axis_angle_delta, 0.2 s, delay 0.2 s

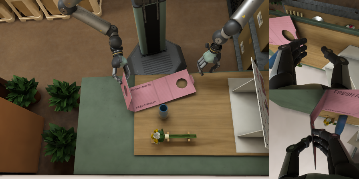R 452 -282 967, 97 -4 -26, -3 96 -27, 0, tips 0 -12 145, 23 3 143, 0 4 145, -23 4 145. L 488 199 919, 31 -24 -92, 16 97 -20, 40, tips 0 29 145, 23 -28 147, 0 -28 147, -23 -28 147. Base. Camera 980 -184 2176, -36 -3 -93, 21 97 -11

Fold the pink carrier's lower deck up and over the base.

right position: 0.3 4.3 -0.1; rotation: -0.43 -0.05 0.90 1.1; thumb: 0.0 0.9 -0.4; index: 0.0 -0.6 -0.3; middle: 0.0 -0.2 -0.1; ring: 0.0 -0.3 -0.2
left position: 0.0 0.0 0.0; gripper: 4.0; thumb: 0.0 0.0 0.0; index: 0.0 0.0 0.0; middle: 0.0 0.0 0.0; ring: 0.0 0.0 0.0
base: 0.0 0.0 0.0
